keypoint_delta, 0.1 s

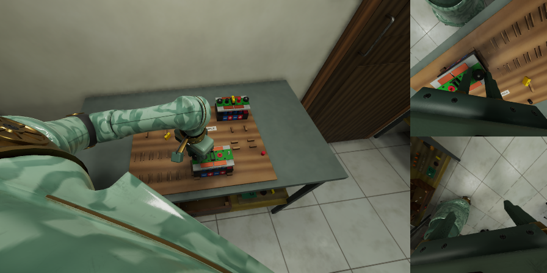R 526 464 -53, 0 100 0, 84 0 -54, 110. L -32 506 277, 0 100 0, -78 0 62, 28. Base. Head 32 55. Camera 608, 0 82 58, 100 0 0

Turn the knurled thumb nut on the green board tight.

R500500500 L500500500491500478511500523 B500500500
